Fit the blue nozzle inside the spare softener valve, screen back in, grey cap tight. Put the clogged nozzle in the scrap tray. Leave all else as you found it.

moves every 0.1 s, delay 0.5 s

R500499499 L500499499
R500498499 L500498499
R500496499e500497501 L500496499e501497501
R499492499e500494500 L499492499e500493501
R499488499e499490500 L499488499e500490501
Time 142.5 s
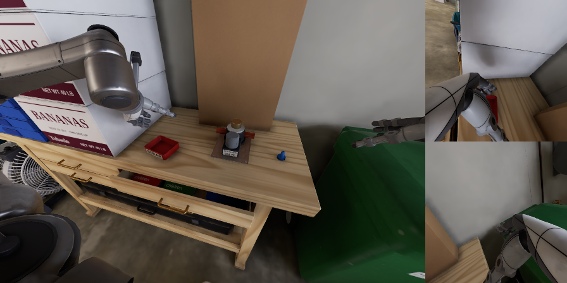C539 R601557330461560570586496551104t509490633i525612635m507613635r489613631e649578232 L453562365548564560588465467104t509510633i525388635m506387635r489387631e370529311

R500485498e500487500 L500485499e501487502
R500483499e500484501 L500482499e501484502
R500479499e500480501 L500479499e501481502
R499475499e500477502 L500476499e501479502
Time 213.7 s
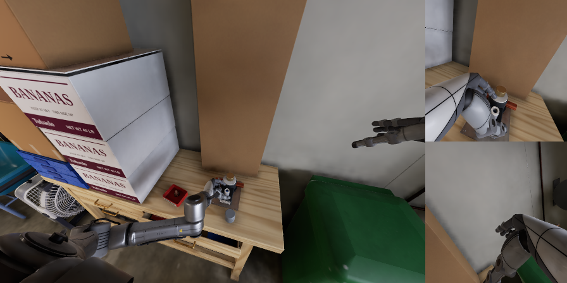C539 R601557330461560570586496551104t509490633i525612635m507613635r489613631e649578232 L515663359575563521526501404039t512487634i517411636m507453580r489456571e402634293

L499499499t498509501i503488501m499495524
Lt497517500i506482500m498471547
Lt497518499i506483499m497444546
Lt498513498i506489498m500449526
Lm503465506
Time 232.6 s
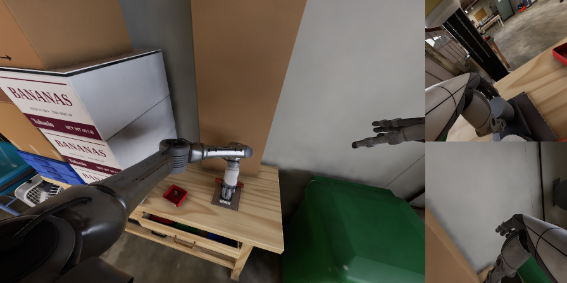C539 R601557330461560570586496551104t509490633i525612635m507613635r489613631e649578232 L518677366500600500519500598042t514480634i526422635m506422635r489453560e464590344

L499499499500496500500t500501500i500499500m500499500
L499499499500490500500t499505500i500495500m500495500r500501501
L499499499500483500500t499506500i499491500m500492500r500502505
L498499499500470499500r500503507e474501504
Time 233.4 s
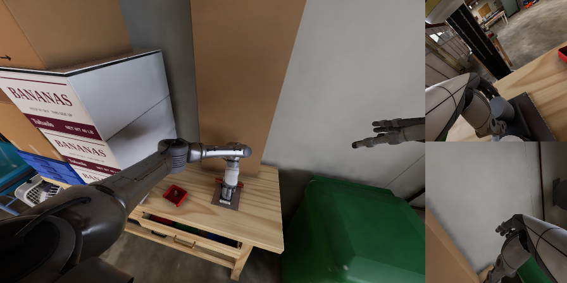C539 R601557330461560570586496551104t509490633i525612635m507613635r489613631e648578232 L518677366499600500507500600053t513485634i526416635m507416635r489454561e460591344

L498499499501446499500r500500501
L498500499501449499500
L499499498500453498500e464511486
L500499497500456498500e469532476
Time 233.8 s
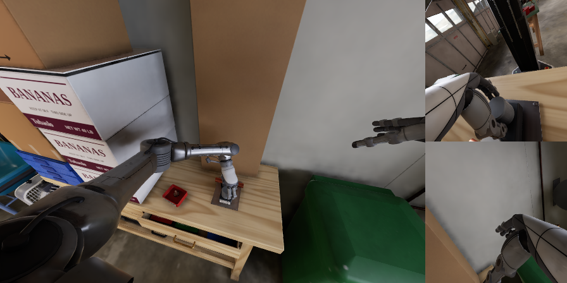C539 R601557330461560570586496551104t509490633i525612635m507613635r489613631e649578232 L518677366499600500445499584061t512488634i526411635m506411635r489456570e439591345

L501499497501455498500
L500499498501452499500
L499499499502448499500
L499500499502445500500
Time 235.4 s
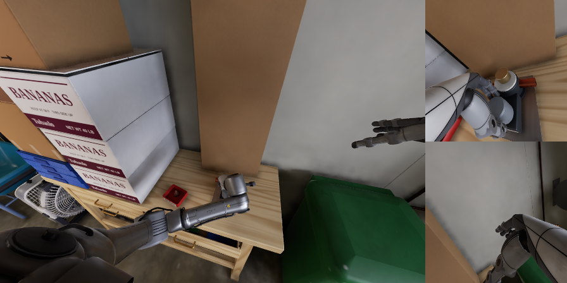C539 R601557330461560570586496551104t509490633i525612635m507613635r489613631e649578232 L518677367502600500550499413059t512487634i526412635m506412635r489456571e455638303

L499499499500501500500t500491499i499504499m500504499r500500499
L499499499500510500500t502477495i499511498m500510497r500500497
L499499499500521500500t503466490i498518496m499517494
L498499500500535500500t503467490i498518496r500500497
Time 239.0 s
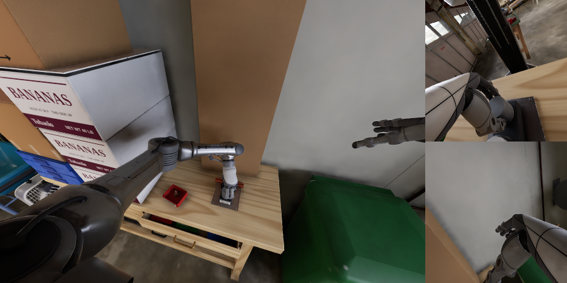C539 R601557330461560570586496551104t509490633i525612635m507613635r489613631e649578231 L518677366499600500482500598042t514479634i527421635m507420635r489453560e454590345

L499498497500536500500t504464489
L499498498499531500500t504464489
L499498498499514500500t504464489
Lt504464489
Lt504464489
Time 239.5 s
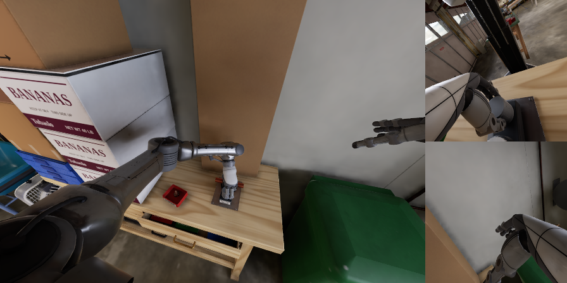C539 R601557330461560570586496551104t509490633i525612635m507613635r489613631e649578231 L518677366500600501491499600043t514479634i526421635m507420635r489453560e457589345

Lt504469492i497515497m499514496
Lt501487498i499506499m500506499
Lt500501500i501500500m501500500
L499498497500499500500i500499500
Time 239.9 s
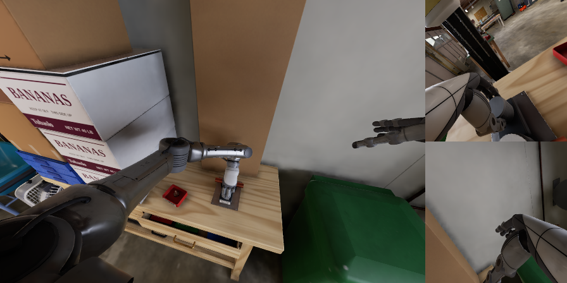C539 R601557330461560570586496551104t509490633i525612635m507613635r489613631e648578232 L517677366500600500519500598042t514479634i527421635m507420635r489453560e464589344

L499498498500498500500i500499500m500499500
L498498499500496500500t500499500i500499500
L498499499500495500500t500500499i500498500m499497500
L498499499500489500500t499505500i500494500m500494500r500501502e497498501
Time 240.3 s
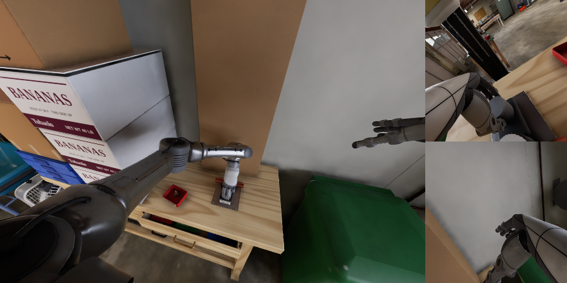C539 R601557330461560570586496551104t509490633i525612635m507613635r489613631e648578232 L518677366500600500519500598045t513481634i527420635m507420636r489453560e464589344

L498499499500481500500t499507500i499492500m500492500r500503506
L498498499501468500500t499505500m500495500r500503507
L498499499500455500500t500501500i499498500r500502507
L497499500500448499500t500499500r500501505e447502502
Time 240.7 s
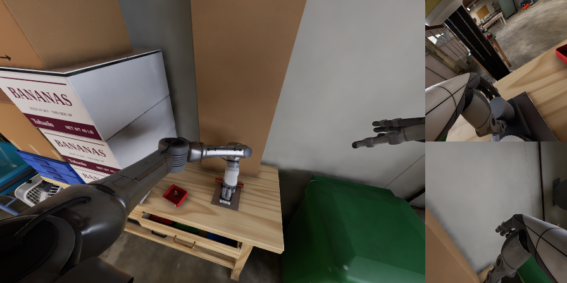C539 R601557330461560570586496551104t509490633i525612635m507613635r489613631e648578232 L518677366500600500515500599048t513483634i527419635m507419636r489453560e463589344

L497499500500446499500r500500503
L498499499500446499500t500499500e446496497
L498499499501447499500
L498499499501452499500
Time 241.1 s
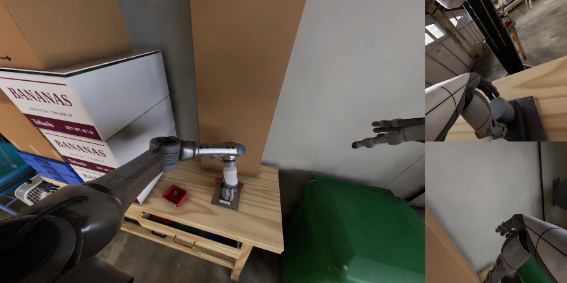C539 R600557330461560570586496551104t509490633i525612635m507613635r489613631e648578232 L518677366498600500469499595061t512489634i526411635m507411636r489456568e450590346

L499499498501458498500e469502492
L500499497500461498500e470525481
L500499496500460498500
L500500498501457499500m500501500
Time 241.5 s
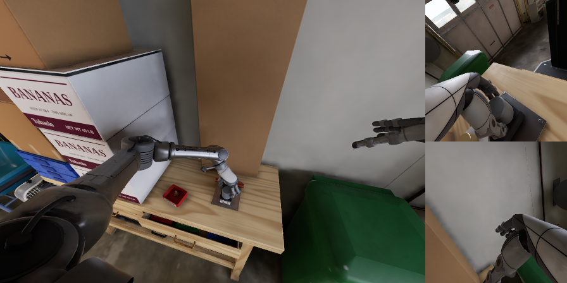C539 R601557330461560570586496551104t509490633i525612635m507613635r489613631e649578232 L517677367497600500411498545060t512487634i526411635m507411636r489456571e428587345

L500500499502453499500t501496500i500504500m500505500
L499499499502449499500t501495500i500505500m500506500
L499499500502460499500t501495500i500505500m500506500
L499500500502480500500t501496500i500505500m500506499
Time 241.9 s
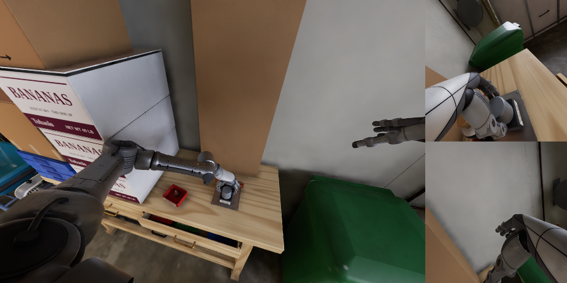C539 R601557330461560570586496551104t509490633i525612635m507613635r489613631e649578232 L517677366498600498401498486060t512487634i526411635m507411636r489456571e415595338

Lt501496500i500505500m500501499
Lt501496500i500505500
Lt500494499m500505499
L498500499501507500500t501480496i499510498m500511497r500500498
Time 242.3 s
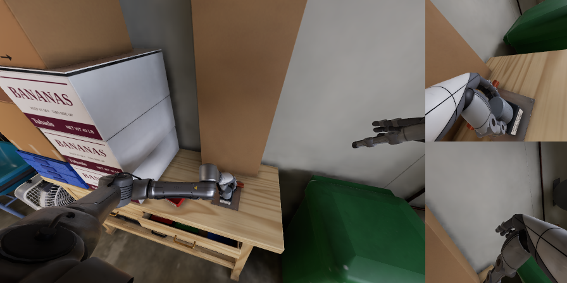C539 R601557330461560570586496551104t509490633i525612635m507613635r489613631e649578232 L518677366501600498430499428051t513483634i526416636m507416636r489456571e415618322

L499500499500519500500t503468491i498517496m499517495r500500497
L499500499500531500500t503466490i498518496m499518495r500500497
L499500499500541500500t503465490i498519496m500519495r500500497
L499500499499544500500t503465490m500518495r500500497
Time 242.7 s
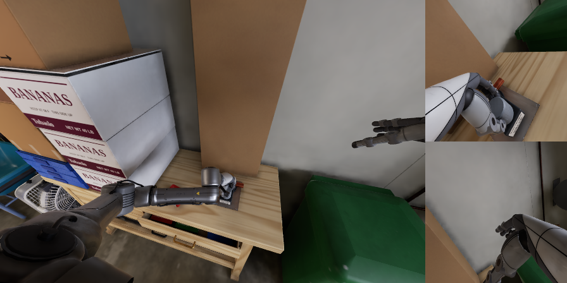C539 R601557330461560570586496551104t509490633i525612635m507613635r489613631e649578232 L518677366500600499434500425046t513480634i526419636m507417635r489456571e416620321

L499500499499541500500t503465489r500500497
L499500499499538500500t503465489r500499497
L498500500499536500500t503464489r500499497e530462525
L499500500500536501500t503465489r500499497
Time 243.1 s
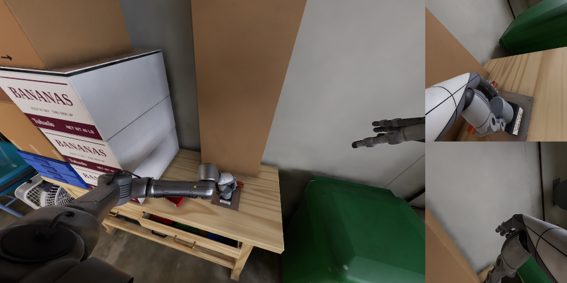C539 R601557330461560570586496551104t509490633i525612635m507613635r489613631e649578232 L518677366500600500409500459043t514479634i526420635m506419635r489456567e413607330

L500500499500539501500t503465489i498519495
L500500499499544500500t503465489r500499498
L500500499498547500500t503465489
L500500498499548501500t503465489r500499499
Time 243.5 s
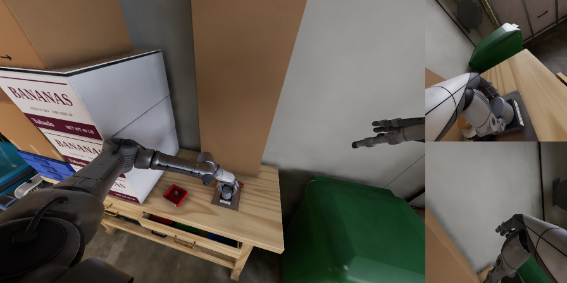C539 R601557330461560570586496551104t509490633i525612635m507613635r489613631e649578232 L517677367500600500401500515043t514479634i526420636m507420635r489455563e421585345

L500500498500548501500t503465489e558503501
L500499498500548501500t503465489
L500499498500538501500t503465489
L500499498500519501500t503465489
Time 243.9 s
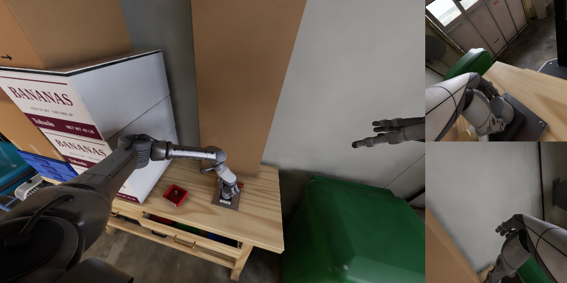C539 R601557330461560570586496551104t509490633i525612635m507613635r489613631e649578232 L518677367500600500429500570043t514479634i526420635m507420635r489454560e436588346

L499499497t503465489
L498499497500503501500t502466489
Lt502465489
L499499497t502465489
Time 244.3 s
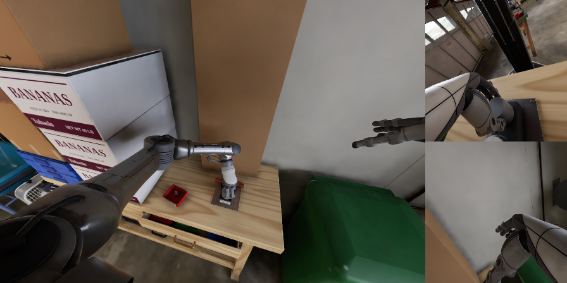C539 R601557330461560570586496551104t509490633i525612635m507613635r489613631e648578232 L517677367501600500484500599042t514479634i526420635m505421635r489454560e454588346

Lt501482496i499510498m501508497
L499499497500502500500t500500499i500501500m500501500
Lt500501500i500499500m500499500
hold
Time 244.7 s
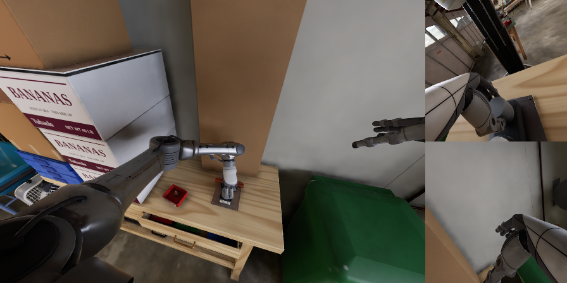C539 R601557330461560570586496551104t509490633i525612635m507613635r489613631e649578232 L518677366500600500487500599042t514479634i525420635m505421635r489454560e456589345

Lt500499500i500499500m500498500
Lt500499500i500498500
Lt500503500i500495500m500495500r500500501
Lt499506500i500492500m501492500r500502505
